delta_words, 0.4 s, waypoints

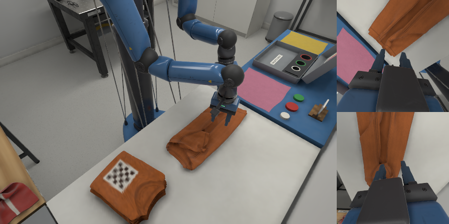R 207 630 517, 2 100 2, 91 -1 -42, 44. L 259 628 703, 11 96 -24, -98 14 12, 44. Base. Camera 738, 0 75 66, 100 0 0

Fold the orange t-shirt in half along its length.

R right 44 up 2 away 28 tipnear 1 ccw 18 tipleft 1 L right 7 up 3 away 12 tipnear 9 ccw 24 tipleft 1 B500500500
